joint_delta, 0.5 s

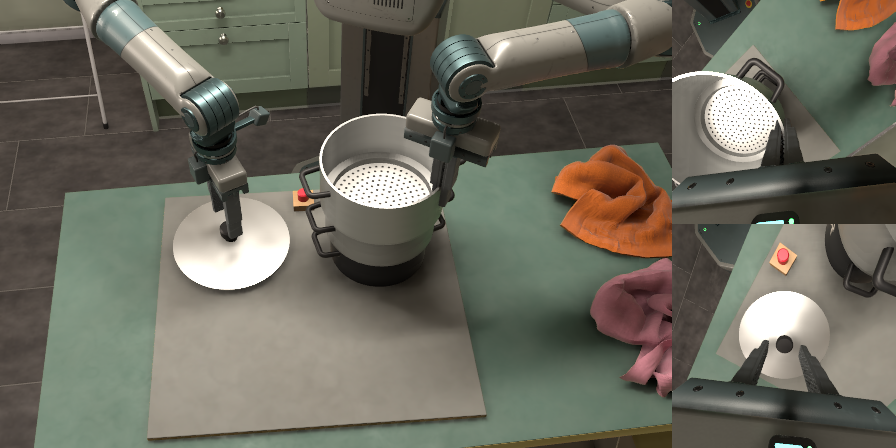R joints 101 23 -104 88 -80 80 -74, 654 -93 949, 0 0 -100, 68 73 0, 56. L joints 115 45 -105 102 -72 89 -134, 592 261 1071, 0 0 -100, 16 99 0, 2. Torso joints 677. Base. Camera 1427 356 2016, -60 -19 -78, -32 95 1

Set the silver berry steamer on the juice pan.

R475497491500478480505500 L499503502500502497498498 B500500500
